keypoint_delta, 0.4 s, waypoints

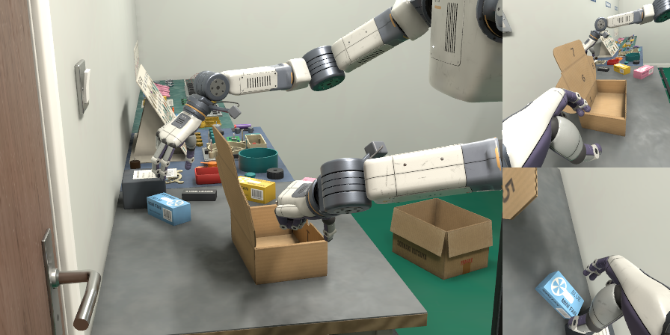R -196 456 1533, -19 97 17, -65 1 -76, 75, tips 15 2 125, 24 92 126, 6 91 126, -10 40 67, -21 39 60. L 97 429 1081, 16 84 52, 72 26 -64, 57, tips 14 -11 124, 23 -82 126, 6 -83 125, -10 -40 67, -21 -39 60. Base. Camera 582, -1 28 96, 100 2 0

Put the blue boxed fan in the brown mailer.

R477532496519501499492501513t500499500i500502500m500501500r500500500l500500500 L500500500503501497497499503t500500500i500500500m500500500r500500500l499500500 B500500500
